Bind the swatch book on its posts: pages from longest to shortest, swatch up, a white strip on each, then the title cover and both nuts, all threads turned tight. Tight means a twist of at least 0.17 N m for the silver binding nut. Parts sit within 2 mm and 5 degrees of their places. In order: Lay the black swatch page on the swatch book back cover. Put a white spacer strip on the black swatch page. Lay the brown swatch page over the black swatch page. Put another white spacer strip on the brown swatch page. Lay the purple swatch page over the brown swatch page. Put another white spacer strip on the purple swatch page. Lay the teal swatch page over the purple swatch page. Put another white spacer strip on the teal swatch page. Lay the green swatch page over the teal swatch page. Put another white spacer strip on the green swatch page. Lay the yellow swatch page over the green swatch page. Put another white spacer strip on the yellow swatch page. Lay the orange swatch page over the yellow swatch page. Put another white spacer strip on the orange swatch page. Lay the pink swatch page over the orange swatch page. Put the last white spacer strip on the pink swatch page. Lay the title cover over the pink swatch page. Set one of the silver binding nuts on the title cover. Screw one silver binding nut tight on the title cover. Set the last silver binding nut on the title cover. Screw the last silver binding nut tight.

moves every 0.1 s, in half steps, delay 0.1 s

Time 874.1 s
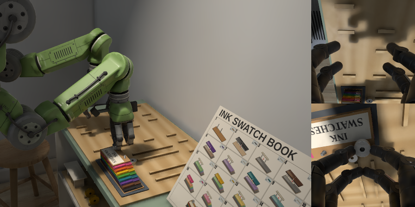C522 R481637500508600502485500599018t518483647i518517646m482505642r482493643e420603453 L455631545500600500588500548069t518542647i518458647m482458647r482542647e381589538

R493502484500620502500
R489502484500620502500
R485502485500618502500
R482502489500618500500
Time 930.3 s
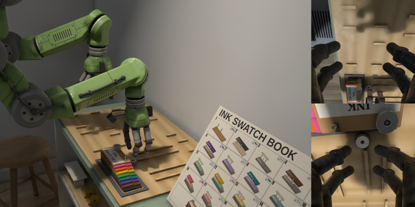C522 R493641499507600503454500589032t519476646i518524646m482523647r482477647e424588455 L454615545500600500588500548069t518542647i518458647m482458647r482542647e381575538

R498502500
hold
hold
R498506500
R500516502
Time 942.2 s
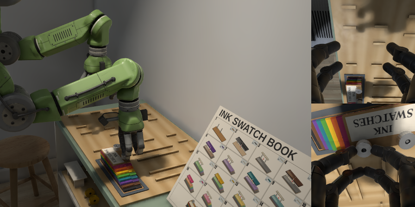C522 R489638486508600501487500599017t518485646i518518647m482506643r482495642e417589450 L455616545500600500588500548069t518542647i518458647m482458647r482542647e381575538

R491500482500620500500e498502500
R487500483500620500500e498500500
R484500487500618500500
R482500491500620500500
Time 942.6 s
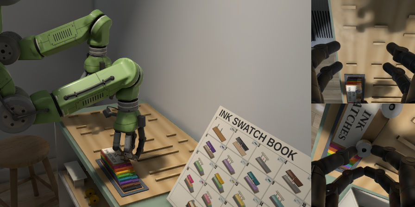C522 R487638482506600495567500574017t518485646i518519647m482506643r482495642e417590450 L455616545500600500588500548069t518542647i518458647m482458647r482542647e381575538

R482500493500612500500
R486500497500572500500
Ri499482493m500491495
hold
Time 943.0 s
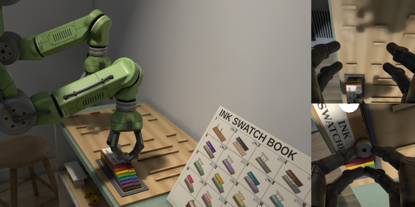C522 R485638481502600492598500520017t518485646i518519647m482506643r482495642e417591450 L455616545500600500588500548069t518542647i518458647m482458647r482542647e381575538

R498500500
hold
R498500500500500500500i499481493m500490495
Rt501515494i499480493m500489495
Ri499480493
Rt500514494i499481493
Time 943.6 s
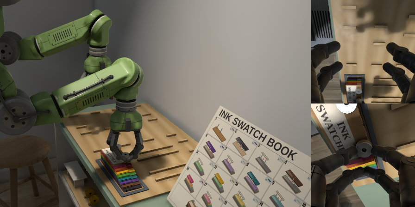C522 R485638481502600492598500520017t518485646i518519647m482507643r482495642e417591450 L455616545500600500588500548069t518542647i518458647m482458647r482542647e381575538

Ri499481493m500490496r500508497
Rt500513495i499482493m500491496r500507497
Rt500512495i499483494m500492496r500506497
Rt500510496i499486495m500494497r500505498
Rt500504499i500495499m500498499r500502499
Rt500499500i500501500m500501500r500499500
Rt500499500i500501500m500501500
Rt500498500i500501500m500501500r500498500
Rt500498500i500502500m500502500r500498500
Rt500495500i500504500m500506501r500493501
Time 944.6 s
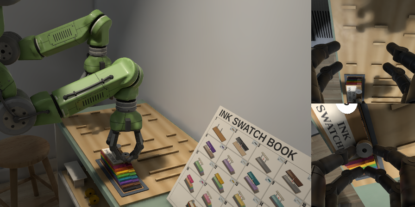C522 R484638481502600492598500520022t518483646i518521647m482509644r482493643e417591450 L455616545500600500588500548069t518542647i518458647m482458647r482542647e381575538

Rm500510501r500489502
Ri500501499m500510502r500489503
Ri500498499m500508501r500492502
R500498500500496500500m500505501r500495501
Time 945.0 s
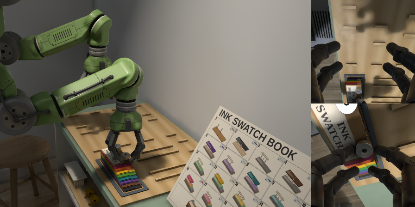C522 R484638481502600492598500520029t518479646i518524647m482518645r482483645e417591450 L455615545500600500588500548069t518542647i518458647m482458647r482542647e381575538

R504498502500474500500r500497501
R510496504500448500500i500499500r500498501
R512496506500418500500
R512496508500396500500
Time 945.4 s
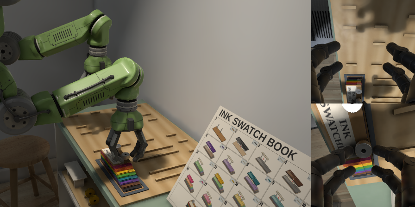C522 R486637481503600493590500544028t518478646i518522646m482521646r482479646e417590450 L455616545500600500588500548069t518542647i518458647m482458647r482542647e381575538

R510498512500386498500
R509496514500382498500
R503498516500382500500
R499498518500382500500
